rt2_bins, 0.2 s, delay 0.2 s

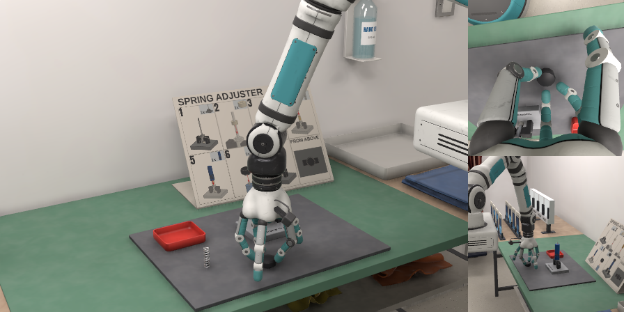R 376 393 799, 0 0 -100, 84 55 0, 37, tips 0 -26 147, 89 -29 145, 17 22 147, -15 21 146, -89 -29 145. Camera -653 934 1417, 86 -39 -33, -42 -91 -2

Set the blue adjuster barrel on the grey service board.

0 138 121 158 134 119 128 184 128 128 128 133 126 124 128 128 128 128 128 128 123 127 125
